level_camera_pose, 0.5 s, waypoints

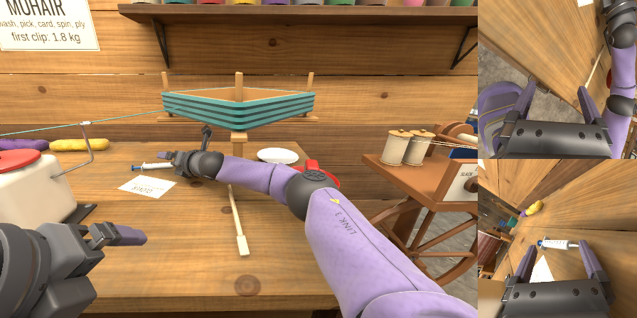R -190 234 507, -75 21 63, 61 60 52, 68. L -146 198 147, 12 74 66, 68 -54 49, 68. Head -46 24. Camera 271, 0 41 91, 100 0 0
R453559377425521563561560552068 L463549287512574566568446549068 E500500

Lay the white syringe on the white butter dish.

R451559369429525565566555551026 L464549287
